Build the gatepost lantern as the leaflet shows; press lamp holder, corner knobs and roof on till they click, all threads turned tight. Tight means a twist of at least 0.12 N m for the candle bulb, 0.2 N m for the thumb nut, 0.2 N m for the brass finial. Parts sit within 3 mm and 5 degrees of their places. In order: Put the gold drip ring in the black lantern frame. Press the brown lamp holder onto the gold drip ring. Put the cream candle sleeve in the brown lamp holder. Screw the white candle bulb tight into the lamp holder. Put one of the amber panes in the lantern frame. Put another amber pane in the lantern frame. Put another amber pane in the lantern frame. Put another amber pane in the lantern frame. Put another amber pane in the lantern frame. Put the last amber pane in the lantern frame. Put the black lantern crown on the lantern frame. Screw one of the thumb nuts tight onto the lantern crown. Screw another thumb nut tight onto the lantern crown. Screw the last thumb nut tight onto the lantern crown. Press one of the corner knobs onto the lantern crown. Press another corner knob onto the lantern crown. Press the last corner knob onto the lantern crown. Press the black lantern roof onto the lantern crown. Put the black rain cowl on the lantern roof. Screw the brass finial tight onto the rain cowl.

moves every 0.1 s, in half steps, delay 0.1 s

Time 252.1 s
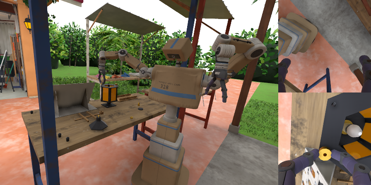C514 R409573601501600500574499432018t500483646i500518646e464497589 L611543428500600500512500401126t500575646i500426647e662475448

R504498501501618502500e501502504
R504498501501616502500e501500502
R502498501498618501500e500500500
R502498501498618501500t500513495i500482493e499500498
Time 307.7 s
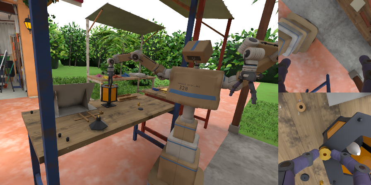C514 R437573575500600499463501593018t500483645i500518646e498495566 L651543431500600500511500401126t500575646i500426647e702475452

R504498501500618500500
R505498503500620500500t500508497i500487495
R507498502500620500500i500487496
R506498500501620502500
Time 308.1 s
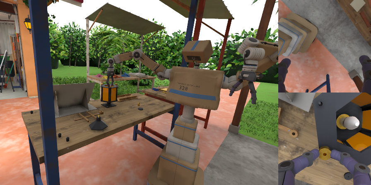C514 R437573575500600500547500588018t500482646i500517646e500492567 L651543431500600500511500401126t500575646i500426647e702475452

R504498501502620499500
R504498501500618500500
R504498501500618500500
R504498501500620500500i500489496
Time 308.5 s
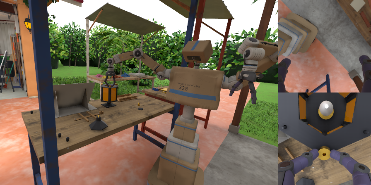C514 R437573575500600499598500518018t500482646i500517646e501491569 L651543431500600500511500401126t500575646i500426647e702475452

R504498499500620500500t500509497i500490496
R504498501500618500500
R504498501500620500500t500508497i500491497
R504498501500620500500
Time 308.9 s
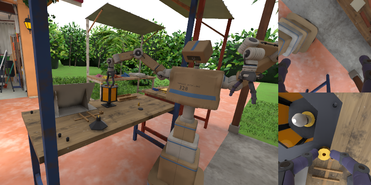C514 R437573575499600499576500435019t500481646i500517646e501491571 L651543431500600500511500401126t500575646i500426647e702475452

R504498501499618498500t500510497i500490497
R502498501499618498500
R502498501500620500500i500488496
R504498501500618500500t500507498i500491497
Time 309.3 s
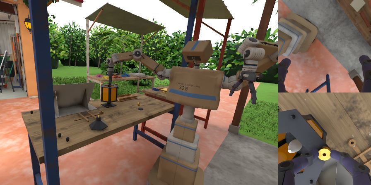C514 R437573574500600500496500400019t500482646i500517646e499495572 L651543431500600500511500401126t500575646i500426647e702475452

R504498501500616500500t500502499i500497499
R504496501500608500500t500499500i500501500
R504496501500570500500t500496500i500503500
R504496501500526500500t500495500i500504500
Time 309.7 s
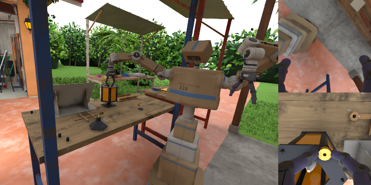C514 R437573574500600500422500438021t500481646i500519646e497499571 L651543431500600500511500401126t500575646i500426647e702475452

Rt500494500i500505500
Rt500497500
R502498501500490500500
R502496501500450500500
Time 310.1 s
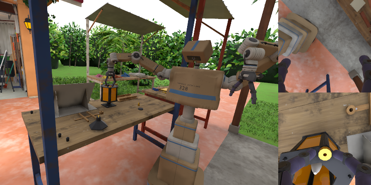C514 R437573574500600500415500447032t500475646i500524646e496500571 L651543431500600500511500401126t500575646i500426647e702475452

R504496501500406500500
R504496501500386500500
R504496501500380500500
R504496499501380502500
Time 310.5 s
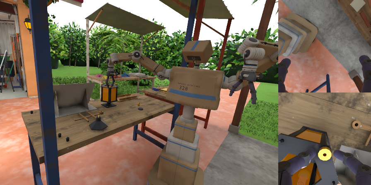C514 R437573575500600500458500409033t500475646i500525646e498497571 L651543431500600500511500401126t500575646i500426647e702475452

R504496499501382502500
R502496501500382500500
R503496503500380500500
R504496501500384500500
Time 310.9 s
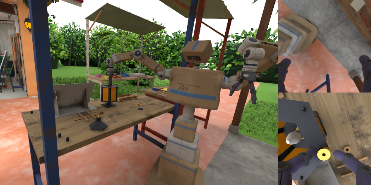C514 R437573574500600500545500411033t500475646i500525646e500493571 L651543431500600500511500401126t500575646i500426647e702475452

R504496501500384500500
R504496501500380500500
R502496501498380501500
R502496501498380501500
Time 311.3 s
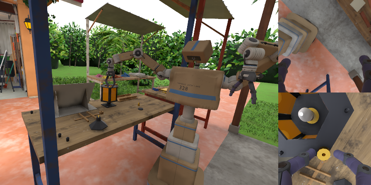C514 R437573575500600501598500478033t500475646i500525646e501491569 L651543431500600500511500401126t500575646i500426647e702475452

R502496501501380502500
R504496501501380502500
R504496501498384501500
R502496501500382500500
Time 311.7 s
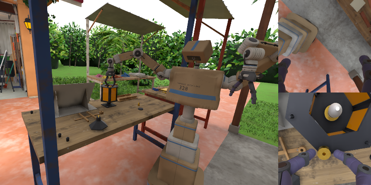C514 R437573575500600501578500563033t500475646i500525646e501490567 L651543431500600500511500401126t500575646i500426647e702475452

R502498501500382500500
R502496501500382500500
R502496501500380500500
R504496501499380498500
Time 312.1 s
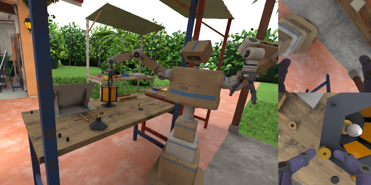C514 R437573575500600501501499600033t500475646i500525646e500492566 L651543431500600500511500401126t500575646i500426647e702475452

R504498499498382499500
R502498499498384501500e484530508
R502496501500382500500t500504500i500495500
R504496501499382498500
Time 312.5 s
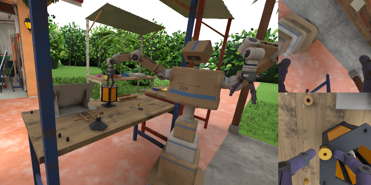C514 R437573575499600500422499563033t500475646i500525646e497497566 L651543431500600500511500401126t500575646i500426647e702475452

R504498499499392498500t500504500i500495500
R506498500500430500500t500501500
R506498500498476501500t500506498i500492497
Rt500502500i500497499
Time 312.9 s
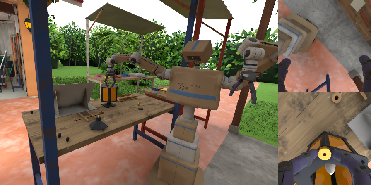C514 R437573575500600501400500495023t500480646i500520647e495502568 L651543431500600500511500401126t500575646i500426647e702475452

R504496501t500506499i500490497
Rt500510497i500483494
R504496501500510500500t500511496i500481493
R504496501500550500500t500511496i500481493
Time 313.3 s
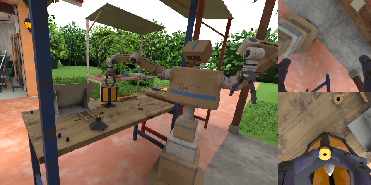C514 R437573575500600500400500493019t500482646i500518646e495502569 L651543431500600500511500401126t500575646i500426647e702476452

R504496501500594500500t500510496i500483494
R504496501500614500500t500509497i500485495
R504498501500620500500t500508497i500486495
R504498501500622500500t500507498i500487496
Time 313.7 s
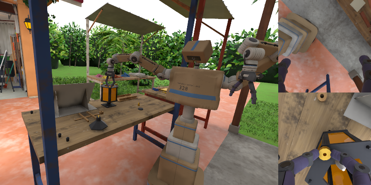C514 R437573575500600500412500548018t500482645i500518646e496499567 L651543431500600500511500401126t500575646i500426647e702475452

R504498501501620502500t500506498i500488496
R504498501501622502500i500489497
R504498501500622500500t500506498i500490497
R504498501500618500500t500505498
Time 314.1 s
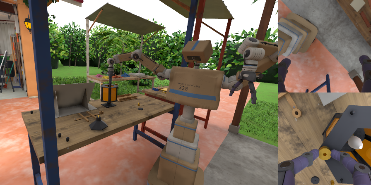C514 R437573575500600499483501599019t500482646i500518646e499494566 L651543431500600500511500401126t500575646i500426647e702475452

R504498501502618499500i500491497
R506498500502620499500
R506498500500622500500
R504496501501622502500t500507498i500490497
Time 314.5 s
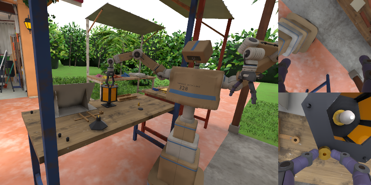C514 R437573575500600500565500576019t500482646i500517646e501491567 L651543431500600500511500401126t500575646i500426647e702475452

R504498501500620500500t500508497i500489496
R504498501500618500500t500509497
R504498501502618499500t500508498i500490497
R504498501502618499500i500491497
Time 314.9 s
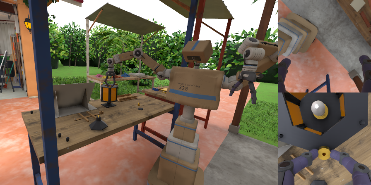C514 R437573574500600499600500495019t500481646i500517646e501491570 L651543431500600500511500401126t500575646i500426647e702475452

R504498501500618500500
R504498501500618500500t500507497i500492497
R504498501500620500500t500506498i500494498
R504498501500620500500t500505498i500495498
